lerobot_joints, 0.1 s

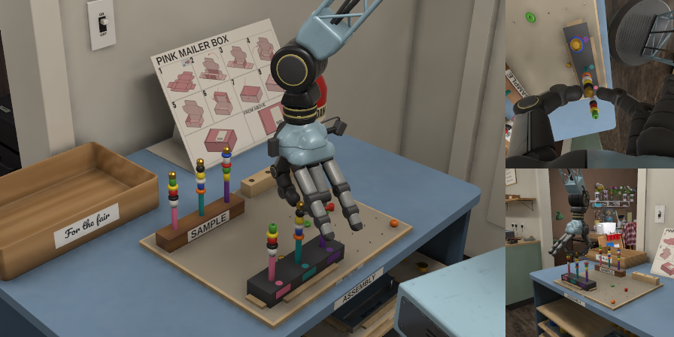R joints 14 33 36 122 -27 40 -142, 559 144 170, -9 0 -100, -99 -5 9, 22, tips 0 -24 157, 30 124 157, 0 21 160, -30 125 157. Torso joints 616. Camera -453 796 919, 77 -42 -49, -47 -88 1
{"j1.pos": 14.4, "j2.pos": 32.6, "j3.pos": 36.2, "j4.pos": 121.5, "j5.pos": -27.5, "j6.pos": 39.7, "j7.pos": -142.5, "grip.pos": 14, "thumb_x.pos": 0.0, "thumb_y.pos": -24.0, "thumb_z.pos": 157.5, "index_x.pos": 30.3, "index_y.pos": 124.1, "index_z.pos": 157.2, "middle_x.pos": 0.0, "middle_y.pos": 21.1, "middle_z.pos": 159.7, "ring_x.pos": -30.3, "ring_y.pos": 124.8, "ring_z.pos": 156.8, "t1.pos": 616.4}

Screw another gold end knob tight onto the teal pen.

{"j1.pos": 14.4, "j2.pos": 32.6, "j3.pos": 36.2, "j4.pos": 121.4, "j5.pos": -27.4, "j6.pos": 39.8, "j7.pos": -142.4, "grip.pos": 11, "thumb_x.pos": 0.0, "thumb_y.pos": -20.0, "thumb_z.pos": 157.5, "index_x.pos": 30.3, "index_y.pos": 123.8, "index_z.pos": 157.3, "middle_x.pos": 0.0, "middle_y.pos": 17.6, "middle_z.pos": 159.7, "ring_x.pos": -30.3, "ring_y.pos": 124.0, "ring_z.pos": 157.5, "t1.pos": 616.4}
